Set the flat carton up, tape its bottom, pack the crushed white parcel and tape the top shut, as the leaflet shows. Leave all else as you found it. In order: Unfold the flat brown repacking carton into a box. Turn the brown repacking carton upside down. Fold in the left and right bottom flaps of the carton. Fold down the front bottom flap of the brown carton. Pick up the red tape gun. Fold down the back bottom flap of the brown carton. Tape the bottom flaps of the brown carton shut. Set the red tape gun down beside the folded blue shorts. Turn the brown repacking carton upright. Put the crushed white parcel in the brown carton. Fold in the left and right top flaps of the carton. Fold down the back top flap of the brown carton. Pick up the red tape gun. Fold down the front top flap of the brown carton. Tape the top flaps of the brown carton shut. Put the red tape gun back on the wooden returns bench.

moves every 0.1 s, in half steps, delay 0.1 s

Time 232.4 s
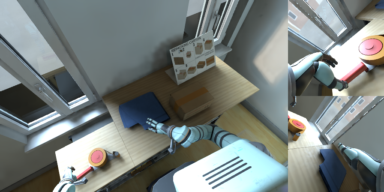C556 R508697317486598513427480566025t546587562i523621581m504628585e583707318 L393720267500600502567501426055t513495605i518427605m504427606e442706190

hold
hold
hold
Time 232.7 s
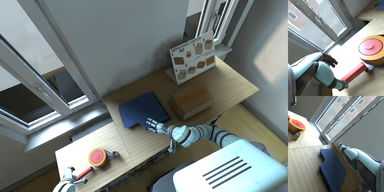C556 R508697317486598513427480566025t546587562i523621581m504628585e583707318 L393720267500600502567501426055t513495605i518427605m504427606e442706190

done
